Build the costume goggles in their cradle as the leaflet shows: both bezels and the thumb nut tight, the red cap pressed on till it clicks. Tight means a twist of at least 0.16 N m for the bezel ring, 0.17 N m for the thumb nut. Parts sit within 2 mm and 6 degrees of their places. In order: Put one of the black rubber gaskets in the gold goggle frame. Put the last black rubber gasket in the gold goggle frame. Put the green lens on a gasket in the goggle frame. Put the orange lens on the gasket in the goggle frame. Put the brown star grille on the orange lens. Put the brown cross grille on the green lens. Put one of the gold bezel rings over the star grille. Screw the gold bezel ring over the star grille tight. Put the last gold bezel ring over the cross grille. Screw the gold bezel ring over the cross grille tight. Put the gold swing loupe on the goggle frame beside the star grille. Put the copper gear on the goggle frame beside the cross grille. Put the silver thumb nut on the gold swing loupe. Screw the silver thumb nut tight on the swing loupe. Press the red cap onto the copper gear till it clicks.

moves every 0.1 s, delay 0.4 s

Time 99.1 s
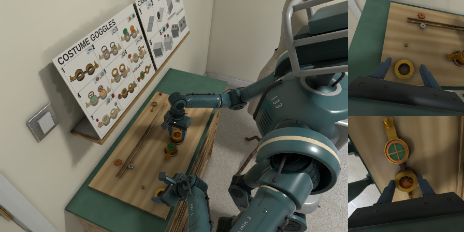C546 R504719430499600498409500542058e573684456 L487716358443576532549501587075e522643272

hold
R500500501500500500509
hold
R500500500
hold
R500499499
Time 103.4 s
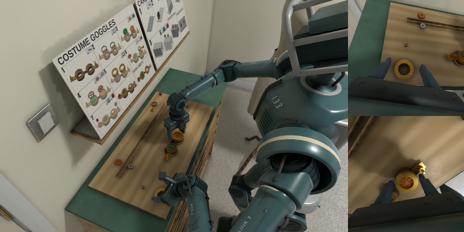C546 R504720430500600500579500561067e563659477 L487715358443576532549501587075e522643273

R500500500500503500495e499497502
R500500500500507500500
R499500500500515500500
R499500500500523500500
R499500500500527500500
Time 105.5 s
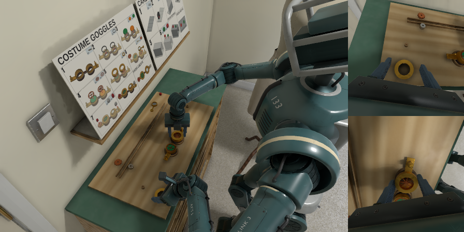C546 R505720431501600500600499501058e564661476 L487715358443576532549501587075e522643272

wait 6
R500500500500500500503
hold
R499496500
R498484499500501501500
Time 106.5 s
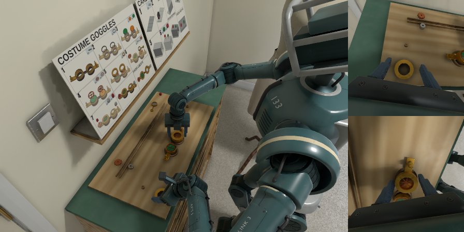C546 R505720431501600500600499501064e564661476 L487715358443576532549501587075e522643272

R498475499499496501500
R499482500499479500500
R499494500500464499500
R500500500500457500500
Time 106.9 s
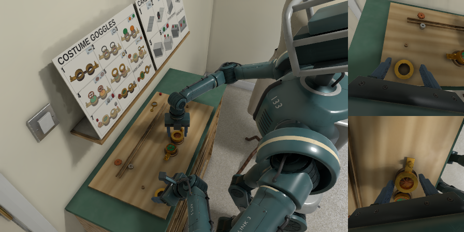C546 R504718431501600500600499501067e564661476 L487715358443576532549501587075e522643272

R500500499499456500500
R500501500499456500500
R499500500499456500500
R500500500499456500500
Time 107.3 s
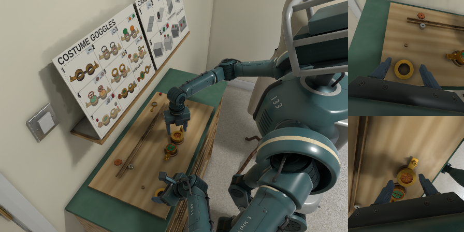C546 R504712431500600500594500535067e563657478 L487715358443576532549501587075e522643272

R500500500500461500500
R500500500500478500500
R500500500500492500500
hold
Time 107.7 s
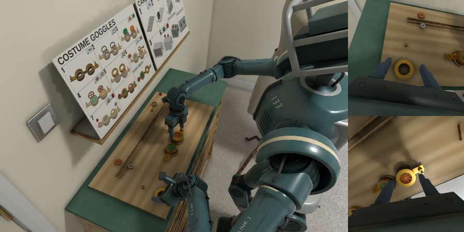C546 R504713430501600499554500584067e562655479 L487716358443576532549501587075e522643272

hold
R501492508501501503467 L500500500500500500497
R501486518503502506500 L500500500500500500496
R502487532506503511500 L500500500500500500508
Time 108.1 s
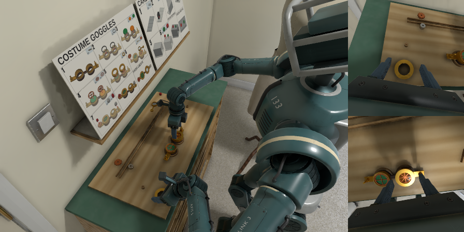C546 R504713431501600500528500596067e561653479 L487715358443576532549501587075e522643272

R503494543507504515500 L500501500500500500497
R504498549508504517500e535492533 L501507500
R504499551508504518500 L502513500500500500497
R503499550508504518500 L502516499
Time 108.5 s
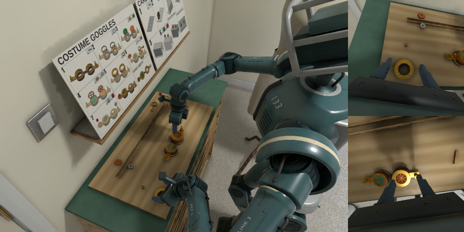C546 R504709435495600502530499595051e563652482 L487715358443576532549501587072e522643272

R504499550508504518500 L501514499
R504499550507504518500 L501511499
R504499549507504518500 L500508500500499500500
R503502544506503516500 L500504500
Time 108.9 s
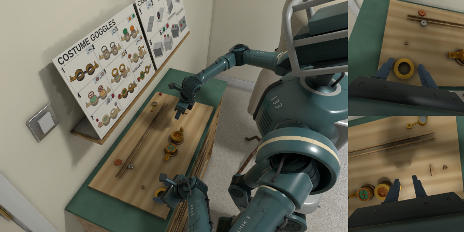C546 R505708456471595514536497593034e577649495 L487719358443576532549501587066e522645273

R503504538506502514500 L500501500500500500503
R502505528504502511500
R502505518502501507500 L500500500500500500497
R500503509501501504500
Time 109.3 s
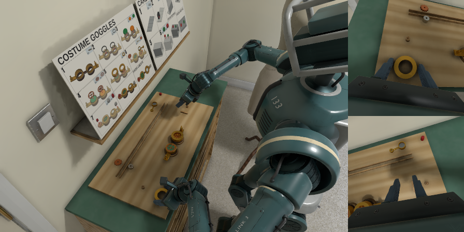C546 R507707476449582525542498591034e594648504 L488723358443576532549501587066e522647274

hold
R500500500
hold
hold
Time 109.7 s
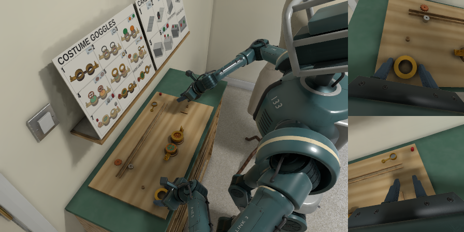C546 R508709487439573530544500590034e604648506 L488723358443576532549501587066e522647274

hold
L500500500500500500503
hold
L499500500500500500497
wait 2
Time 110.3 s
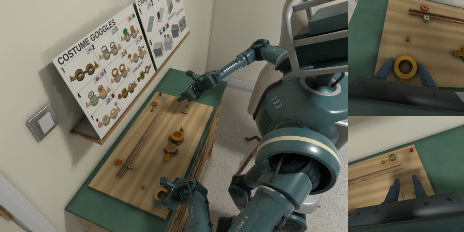C546 R508710487438573530544501590034e604648506 L488723358443576532549501587066e522647274

hold
hold
hold
L500500500500500500497
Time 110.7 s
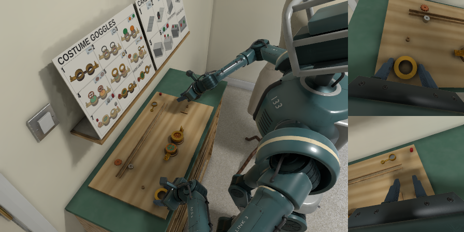C546 R508710487438573530544501590034e604648506 L487723358443576532549501587066e522647274

hold
L500500500500500500497
L500500500500500500497
hold
L500500500500500500497
hold
L500500500500500500497
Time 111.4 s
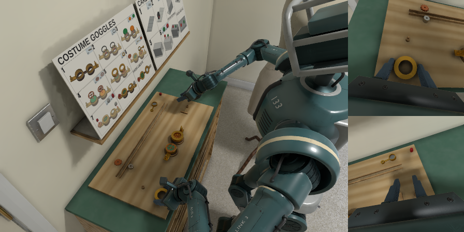C546 R508710487438573530544501590034e604648506 L487723358443576532549501587060e522647274

hold
hold
L500500500500500500497
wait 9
L501489500
L501477503500501500500
L504469515500504500500
L508470529500507499500
L511480542499509499500
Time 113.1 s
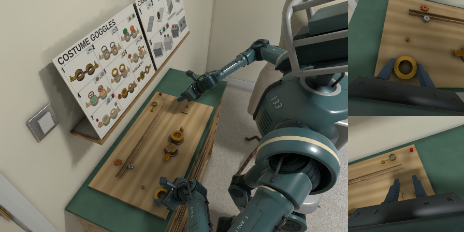C546 R508710487438573530544501590034e604648506 L487723358443576531549501587058e522647274

L513492548499511500500
L515499551500512500500
L515500551500513500500
L515501550501512500500e481509540
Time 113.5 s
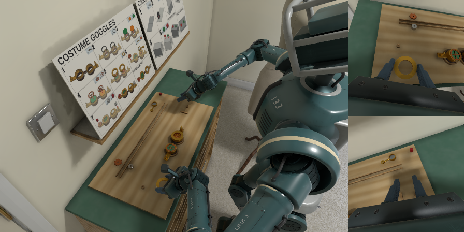C546 R508709487438573530544500590034e604648506 L490711366446576535555500584058e520644275

L514501549501512500500e484508540
L513504543501511500500e489509535
L511505536501509501500
L508507524501506501500
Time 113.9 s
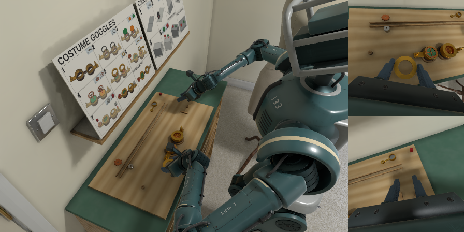C546 R508709487438573530544500590034e604648506 L496711388453577544569501573058e511650290

L505506516501504500500
L502504507
L501501502
hold
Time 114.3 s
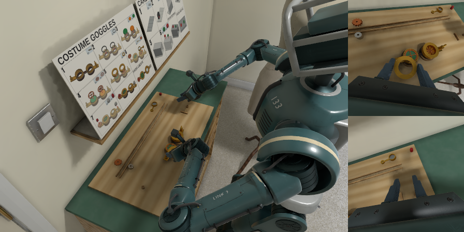C546 R508710487438573530544500590034e604648506 L500712405459576551578501562058e506654305

hold
hold
L495501506
L490502512
L488501515
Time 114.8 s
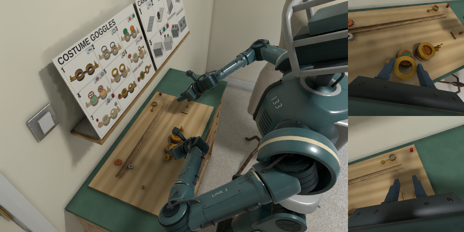C546 R508709487438573530544501590034e604648506 L501714407460575552580500560058e505655308

L490501513
L492502509
L495504505
L498504503
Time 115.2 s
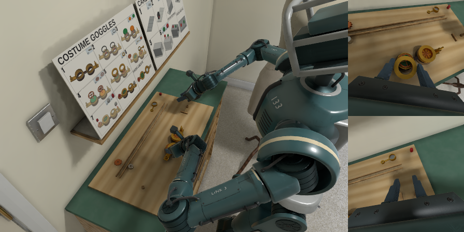C546 R508710487438573530544500590034e604648506 L498715411460576552580500561058e505655310

L500504501
L500504500
L500505499
L500505500
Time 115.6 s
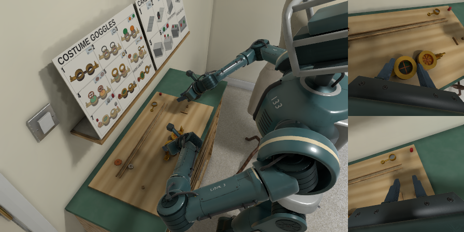C546 R508710487438573530544500590034e604648506 L495716414460575552580500561058e504655314

L500504500
L500503500
L500503500499500500500
hold
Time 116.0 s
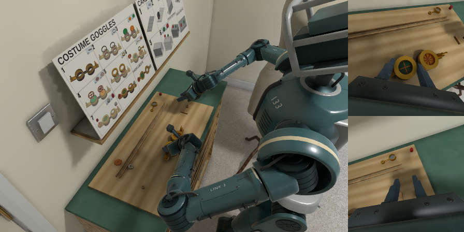C546 R508710487438573530544501590034e604648506 L496717414460575552580500560058e504656314

hold
hold
L500500500500500500500
hold
hold
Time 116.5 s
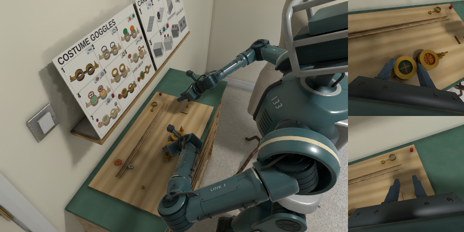C546 R508709487438573530544500590034e604648506 L496717414460575552580501560058e505656314

hold
L500500500500500500509
hold
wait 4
L500498500499500499500
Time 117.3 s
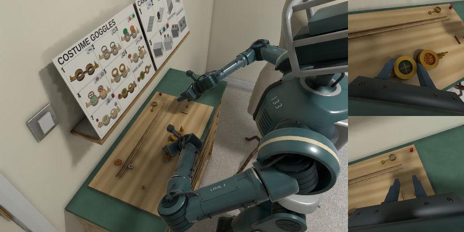C546 R508710487438573530544501590034e604648506 L496717414460575552580501560058e505656314

L500492500496500497500
L500488500493500495500
L501491499489500492500
L501496498485500489500
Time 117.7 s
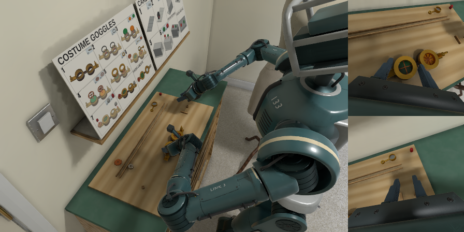C546 R508709487438573530544501590034e604648506 L496717414460576552580501561067e505656314

L500498498484500488500
L501498499484500488500
L501498499484500488500
L501497499484500488500
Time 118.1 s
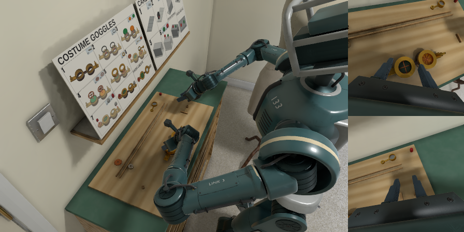C546 R508709487438573530544500590034e604648506 L496714414465583544580501561067e502651318

L501497498484500488500
L501498498485500489500
L501498499488500490500
L501499499492492493500
